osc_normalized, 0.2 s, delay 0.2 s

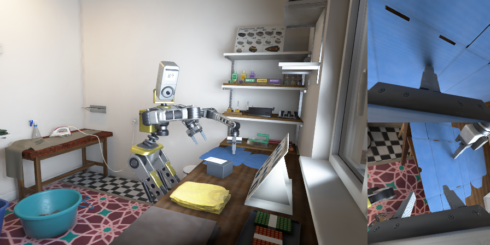R 303 106 102, 51 23 -83, 86 -9 51, 70. L 535 202 17, 7 -32 -95, 99 13 3, 0. Base. Camera 833 -1525 507, -38 91 -16, 92 39 3

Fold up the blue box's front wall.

[0.051, -0.004, -0.198, -0.006, -0.082, 0.001, -0.27, 0.000, 0.011, -0.006, 0.029, 0.026, 0.012, 0.98, 0.000, 0.000, 0.000]
